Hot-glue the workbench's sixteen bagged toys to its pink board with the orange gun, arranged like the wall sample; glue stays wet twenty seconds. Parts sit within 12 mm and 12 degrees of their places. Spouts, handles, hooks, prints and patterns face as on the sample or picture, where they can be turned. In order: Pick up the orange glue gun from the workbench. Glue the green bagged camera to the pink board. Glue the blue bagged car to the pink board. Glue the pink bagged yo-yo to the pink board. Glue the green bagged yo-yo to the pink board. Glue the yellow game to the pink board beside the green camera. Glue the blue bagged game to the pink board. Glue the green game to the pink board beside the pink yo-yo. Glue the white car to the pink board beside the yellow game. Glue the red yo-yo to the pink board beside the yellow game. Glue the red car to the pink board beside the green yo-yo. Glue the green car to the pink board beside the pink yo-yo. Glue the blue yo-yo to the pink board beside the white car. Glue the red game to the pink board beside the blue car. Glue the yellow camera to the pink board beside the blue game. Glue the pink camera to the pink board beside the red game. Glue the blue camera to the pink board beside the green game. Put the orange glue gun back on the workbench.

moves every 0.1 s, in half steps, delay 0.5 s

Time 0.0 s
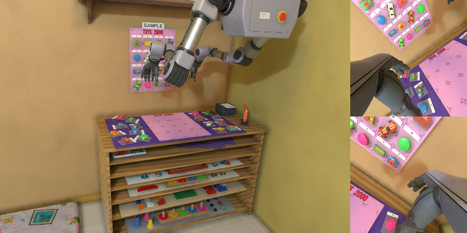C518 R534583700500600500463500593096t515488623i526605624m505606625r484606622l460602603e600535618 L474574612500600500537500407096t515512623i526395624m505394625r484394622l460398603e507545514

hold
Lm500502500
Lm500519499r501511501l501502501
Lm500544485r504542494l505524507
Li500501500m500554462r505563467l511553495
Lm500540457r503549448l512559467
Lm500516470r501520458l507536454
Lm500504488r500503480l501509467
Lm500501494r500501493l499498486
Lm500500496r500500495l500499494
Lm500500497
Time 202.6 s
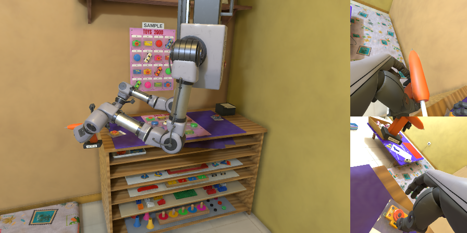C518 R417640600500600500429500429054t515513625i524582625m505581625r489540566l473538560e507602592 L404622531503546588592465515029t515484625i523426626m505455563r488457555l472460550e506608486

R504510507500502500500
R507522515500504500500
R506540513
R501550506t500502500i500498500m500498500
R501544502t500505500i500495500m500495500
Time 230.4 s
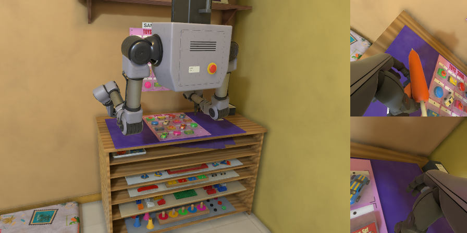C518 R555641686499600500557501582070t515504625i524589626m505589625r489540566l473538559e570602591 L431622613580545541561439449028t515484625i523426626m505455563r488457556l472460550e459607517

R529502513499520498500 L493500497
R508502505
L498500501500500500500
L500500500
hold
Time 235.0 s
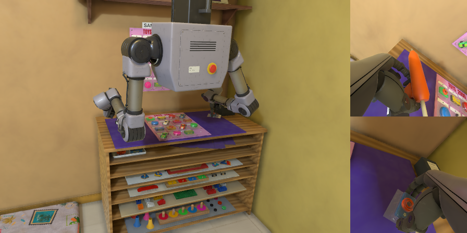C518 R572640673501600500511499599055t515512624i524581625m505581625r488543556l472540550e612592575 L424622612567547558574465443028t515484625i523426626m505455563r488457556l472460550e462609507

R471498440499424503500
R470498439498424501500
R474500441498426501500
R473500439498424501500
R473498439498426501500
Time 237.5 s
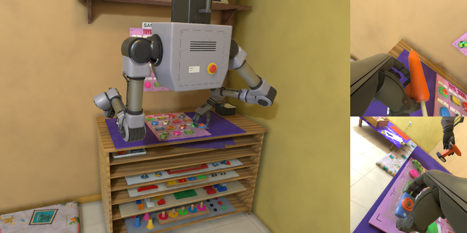C518 R550645622500600500407500464055t515512624i524581625m505581625r488543556l472540550e622584573 L425622612566547558574465443028t515484625i523426626m505455563r488457556l472460550e462609507

Ri500501500m500501500
Rt500499500i500501500m500502500
Rt500497500i500503500m500504500
Rt500496500i500504500m500505500
Rt500497500m500506500
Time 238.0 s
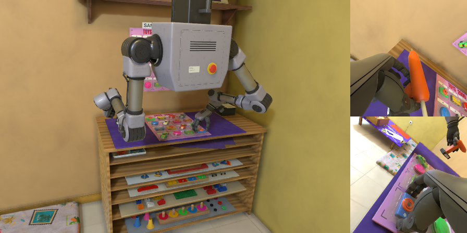C518 R550651622500600500407500464057t515510624i524582625m505582625r488543556l472540550e619587571 L424622612566547558574465443028t515484625i523426626m505455563r488457556l472460550e462609507

Rt500499500
hold
Rm500504500
hold
Rm500503500
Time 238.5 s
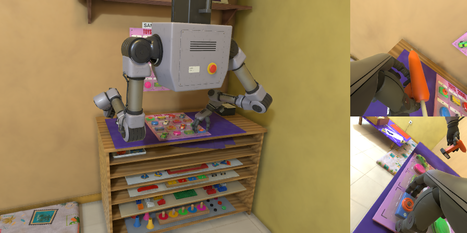C518 R550651622500600500407500464064t515507624i524586625m505585625r488543556l472540550e619587571 L425622612566547558574465443028t515484625i523426626m505455563r488457556l472460550e462609507

hold
R497498499 L497500502
R499482498m500502500 L489500513503496501500
R500464500t500502500i500499500m500499500r500497511l501497509 L477500528505490504500t502487498i499515497
R502446503500504500500t500503500i500498500r500498510 L460502554506484506500
R501438506500512500500t501508500i500495500m500496500r500499506l500499505 L443506576505478509500
R503450510500530500500t500501500i500500501m500498500r500500502l500500502 L435506586505474509500
R506466510500548500500t500498500i500501500 L438506579505474509500
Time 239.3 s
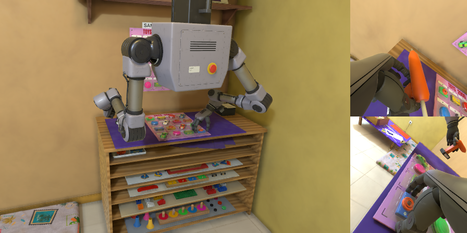C518 R550650622500600500407500464067t515506624i524586625m505589625r488543556l472540550e620586571 L424622613566547559575465443028t515484625i523426626m505455563r488457556l472460550e462608508

R511474510500562500500i500502500 L453504561505478509500
R510474513500568500500 L468502540503486505500
R507472512501568502500 L485500518501492502500
R506472510501568502500 L494500506501496502500
R508472509501568502500
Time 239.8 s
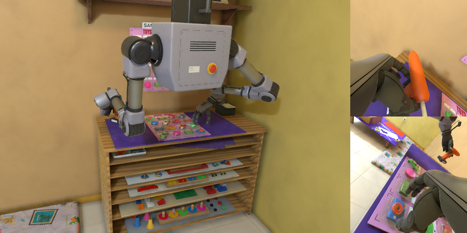C518 R551637624501600501402501480060t515511625i524584626m505586625r489540565l473537559e634567580 L410624630552547572585472456029t515484625i523426626m505455563r488457556l472460550e459606524

R507470512501570502500
R508470514501570502500 L499498498
R510472513500566500500
R509480511500552500500
R505486509502536499500
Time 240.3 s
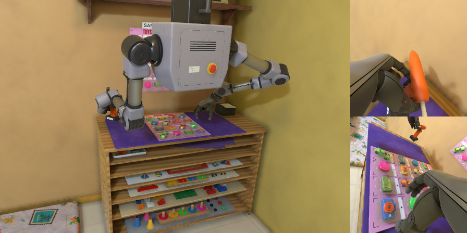C518 R553629627501600500408501540063t515508624i524585625m505586625r489540566l473537559e642550582 L404624638544546577590476463029t515484625i523426626m505455563r488457556l472460550e458604529

R503494505501518497500
R503498501499506498500
hold
hold
hold
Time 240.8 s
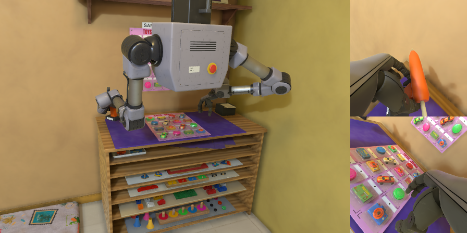C518 R555622629499600499444500583063t515508624i524585625m505586625r489540566l473537559e636568563 L404624638544547577590476463029t515484625i523426626m505455563r488457556l472460550e459604529

hold
B500500498
B500498493
B501497486
R501500502 B503495477
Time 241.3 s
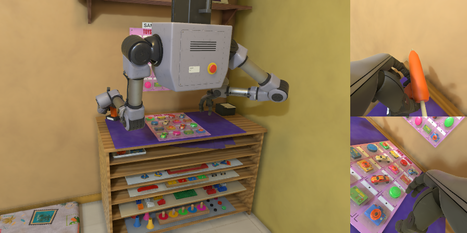C518 R555622630500600499448501585063t515508624i524585625m505586625r489540566l473537559e635570562 L404624638544547577590476463029t515484625i523426626m505455563r488457556l472460550e459604529

B504493469
B505492462
B505490454
B506489447
B506487441
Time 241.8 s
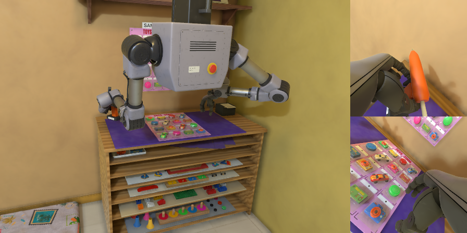C518 R559622629500600499450501587063t515508624i524585625m505586625r489540566l473537559e638570558 L408624642546547576589476461029t515484625i523426626m505455563r488457556l472460550e460604533

B507486436
B507485431
Lt504486498 B508484426
B508484424
B508483420
